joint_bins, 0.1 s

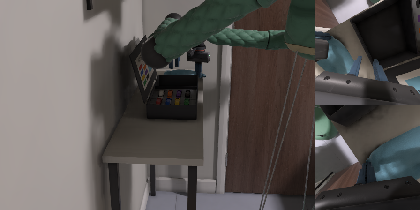R joints 34 33 -47 94 46 -96 111, 758 -211 31, 0 0 -100, 94 34 -1, 3. L joints 54 17 -68 86 -126 96 -122, 788 -50 110, -1 0 -100, 3 100 0, 34. Torso joints 886. Base. Camera -383 1341 593, 63 -69 -35, -74 -67 -2

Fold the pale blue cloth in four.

129 130 126 129 130 129 116 0 132 121 128 113 128 125 120 78 128 128 128 128
